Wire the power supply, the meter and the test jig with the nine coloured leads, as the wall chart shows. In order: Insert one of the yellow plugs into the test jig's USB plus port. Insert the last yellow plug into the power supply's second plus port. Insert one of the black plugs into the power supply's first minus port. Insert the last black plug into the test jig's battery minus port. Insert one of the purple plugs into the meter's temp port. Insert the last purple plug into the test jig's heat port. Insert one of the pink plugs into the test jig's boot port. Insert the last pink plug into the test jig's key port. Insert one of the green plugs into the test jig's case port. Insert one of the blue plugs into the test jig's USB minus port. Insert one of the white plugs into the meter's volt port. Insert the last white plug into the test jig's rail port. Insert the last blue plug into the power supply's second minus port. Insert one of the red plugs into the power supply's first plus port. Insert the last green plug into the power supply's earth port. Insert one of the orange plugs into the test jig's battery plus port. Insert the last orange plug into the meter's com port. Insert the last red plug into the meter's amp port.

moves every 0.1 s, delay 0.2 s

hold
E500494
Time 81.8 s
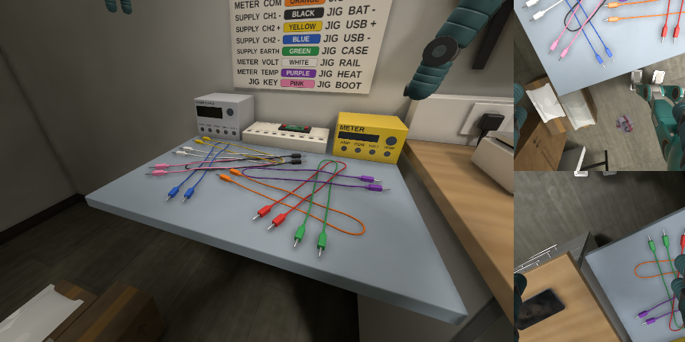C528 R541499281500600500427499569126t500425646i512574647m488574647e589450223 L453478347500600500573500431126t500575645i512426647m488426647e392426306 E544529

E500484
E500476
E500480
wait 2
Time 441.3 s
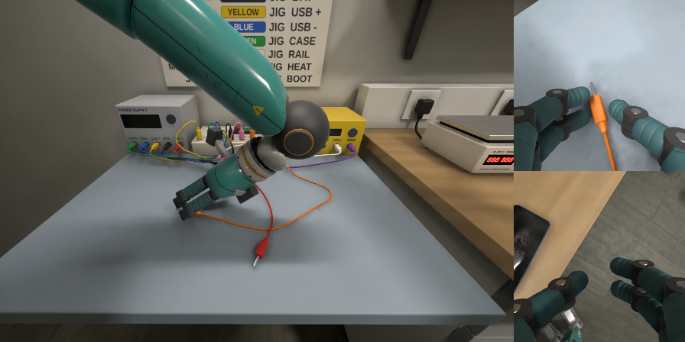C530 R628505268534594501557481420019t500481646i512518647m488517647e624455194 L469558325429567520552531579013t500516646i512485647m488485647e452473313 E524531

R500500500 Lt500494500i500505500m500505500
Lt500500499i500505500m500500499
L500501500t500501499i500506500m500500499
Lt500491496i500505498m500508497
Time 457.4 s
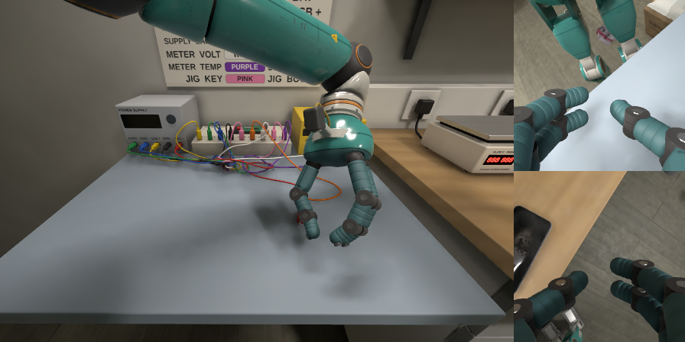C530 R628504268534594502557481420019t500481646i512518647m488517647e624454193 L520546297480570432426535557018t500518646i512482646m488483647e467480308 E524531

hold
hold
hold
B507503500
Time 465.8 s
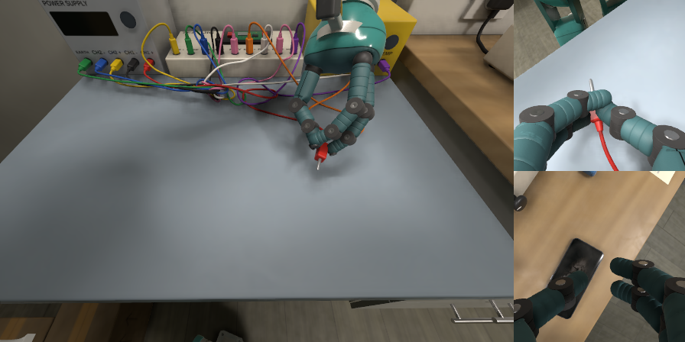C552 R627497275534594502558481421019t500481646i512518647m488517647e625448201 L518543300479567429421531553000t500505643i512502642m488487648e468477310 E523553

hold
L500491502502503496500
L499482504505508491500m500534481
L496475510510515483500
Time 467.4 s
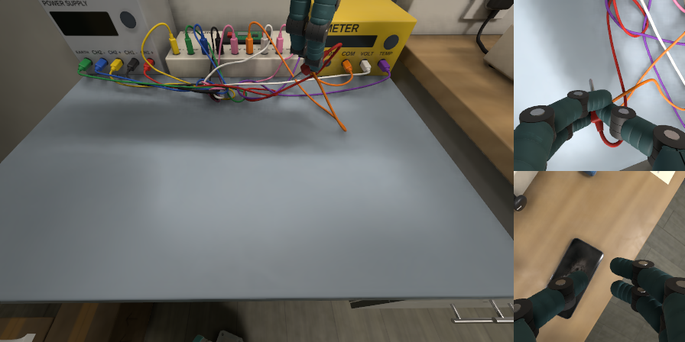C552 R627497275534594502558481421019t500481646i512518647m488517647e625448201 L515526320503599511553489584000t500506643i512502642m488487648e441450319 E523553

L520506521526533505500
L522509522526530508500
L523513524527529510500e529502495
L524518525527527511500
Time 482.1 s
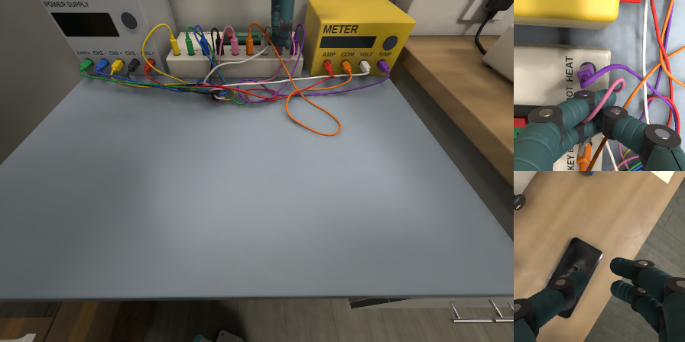C552 R627498275534594502558481421019t500481646i512518647m488517647e625448202 L510539364499600501500501400000t500498642i512506644m488501641e457460317 E523553

Lt500496499i500501499
Li500502499m500494503
Lt500495498i500503499m500495503
L500508501t500494497i500504498
L499510500m500496502
L499511499t500493496i500505497m500497502
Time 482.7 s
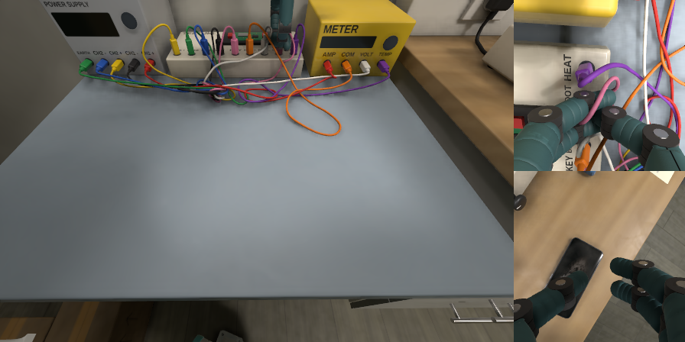C552 R627497275534594502558481421019t500481646i512518647m488517647e625448201 L510540364499600501501501400000t500497642i512506644m488500641e456460317 E523553

Lt500492496
Lt500491496i500506497m500498502
Lt500491495i500507497m500499501
Lt500490495
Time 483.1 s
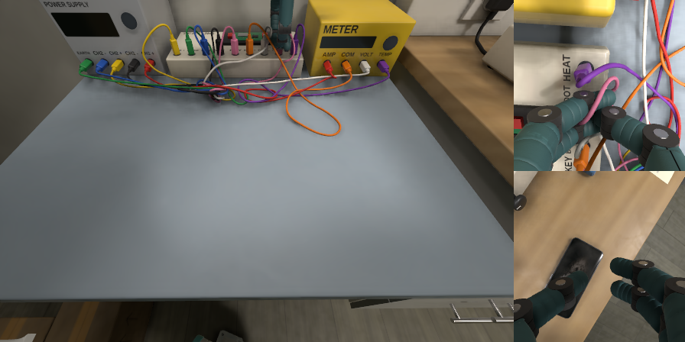C552 R627498275534594502558481421019t500481646i512518647m488517647e625448201 L510540363500600502501502400000t500497642i512505643m488500641e455460317 E523553

L498511500t500489494i500508496m500500501
L498512499t500489493i500509495m500501500
Lt500488493
L498512499t500487492i500510494m500502499
hold
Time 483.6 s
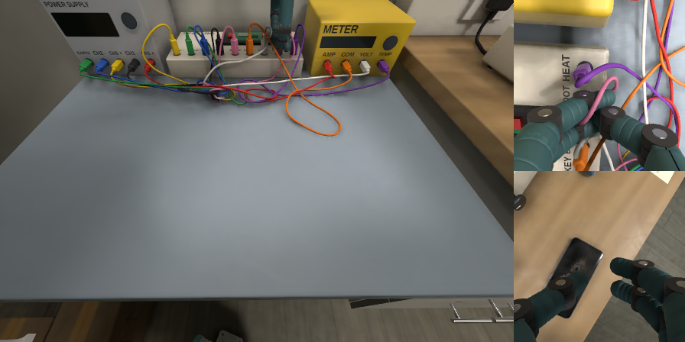C552 R627498275534594502558481421019t500481646i512518647m488517647e625448202 L510540363500600502501502400000t500496642i512505644m488500641e455460317 E523553

Lt500486491i500511494m500503499
Lt500485491m500504499
L497513499t500485490i500512493
L497513498t500484490i500513493m500505498
Lt500484489i500513492
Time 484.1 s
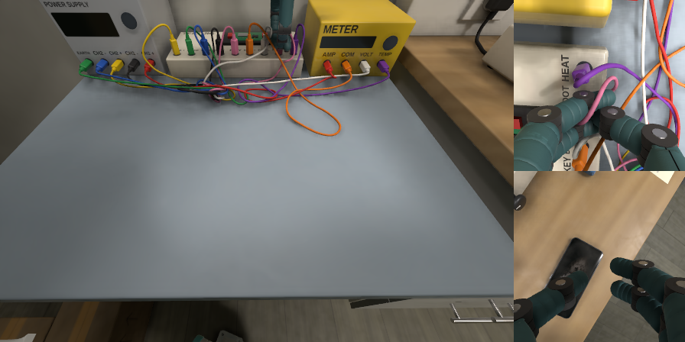C552 R627498275534594502558481421019t500481646i512518647m488517647e625448202 L510540363500600502501502400000t500496642i512505644m488500641e455459317 E523553

Lt500483489i500514492m500506497
Lt500483488
Lt500482488i500515491m500507497
L497513499t500482487
Lt500481486i500516490m500508496
L497514498
Lt500480485i500517489m500509495
hold
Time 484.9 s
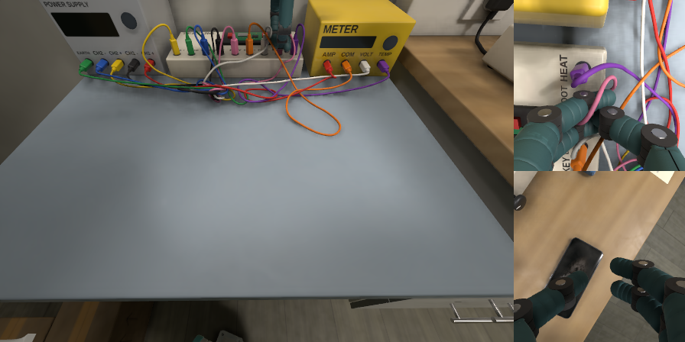C552 R627498275534594502558481421019t500481646i512518647m488517647e625448201 L510540363500600502500502400000t500495641i512506643m488501641e454459317 E523553

Lt500479485i500518489m500510495
Lt500479484i500518489
Lt500478484i500518489
L498513499m500511495
hold
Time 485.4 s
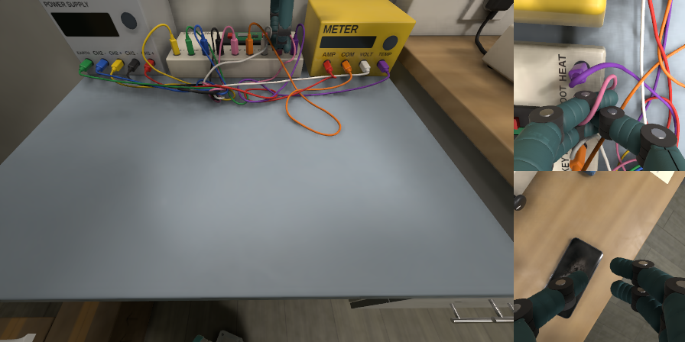C552 R627497275534594502558481421019t500481646i512518647m488517647e625448201 L510541362500600502500502400000t500494641i512507643m488501640e454459317 E523553

L499513499m500511494
L499513499m500512494
Lt500480485i500514489
Lt500481486
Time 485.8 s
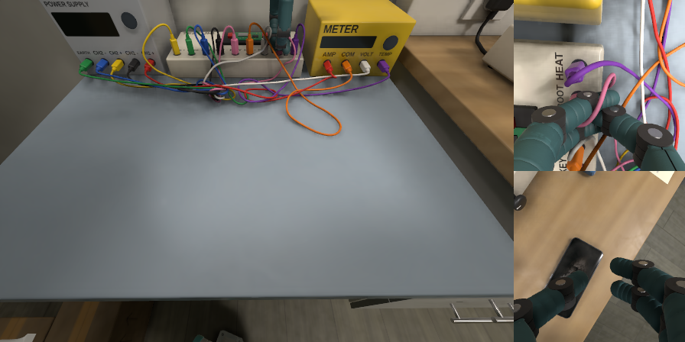C552 R627497275534594502558481421019t500481646i512518647m488517647e625448201 L509542362500600501500501400000t500492640i512510642m488501641e454460317 E523553

Li500512491
hold
L500504501
L500502501
L501501501
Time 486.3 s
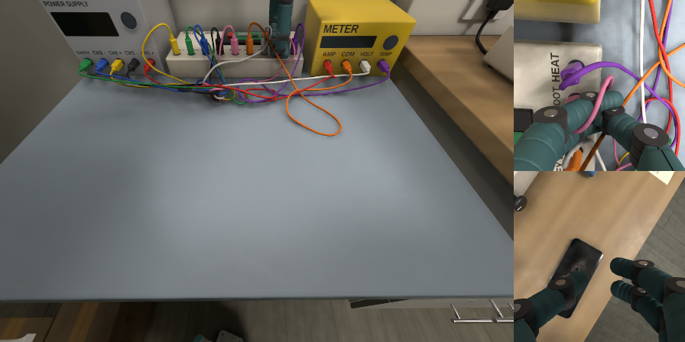C552 R627497275534594503558481421019t500481646i512518647m488517647e625448201 L509543361500600501500501400000t500491640i512511641m488501641e454460317 E523553

L501501501t500481485
hold
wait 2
L500501501t500484487i500510493m500510494
L500499500t500500497i500493500m500497500
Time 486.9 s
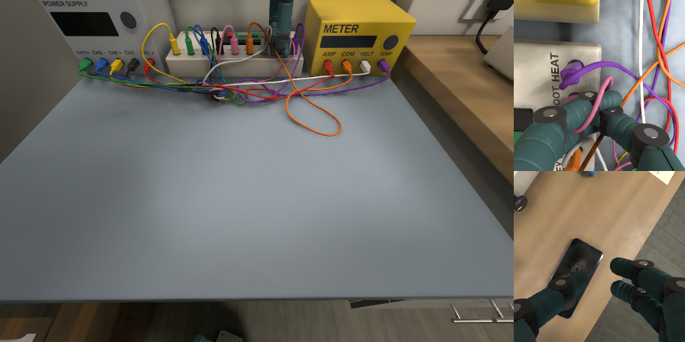C552 R627497275534594503558481421019t500481646i512518647m488517647e625448201 L509542361499600500500500400000t500491640i512511641m488500642e454460317 E523553

L501496499t500523504i500471505m500479504
L501494499t500538507i500466505m500473505
L500494500t500535507i500464506m500471506
L500495501i500462507m500467505
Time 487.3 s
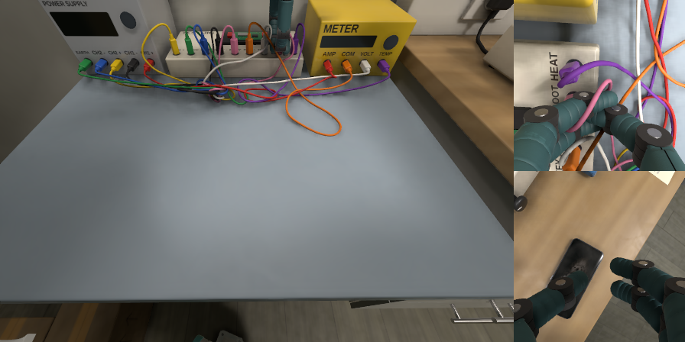C552 R627497275534594503558481421019t500481646i512518647m488517647e625448201 L509541360499600500500500400000t500495638i512505640m488497641e453459317 E523553

R500500501 L500502501t500513501i500463503m500476502
L499502504i500466502m500480501
L499502507t500503499i500467501m500483500
R501502502 Li500469501m500486500
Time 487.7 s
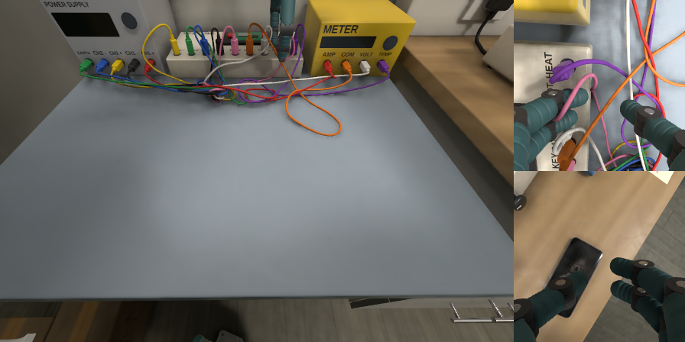C552 R627497275534594503558481421019t500481646i512518647m488517647e625448201 L510539359500600500500500400035t500528646i512480644m488471646e453458318 E523553

Li500470502m500489500
Lm500492501
Li500473503m500494501
Li500474502m500497501
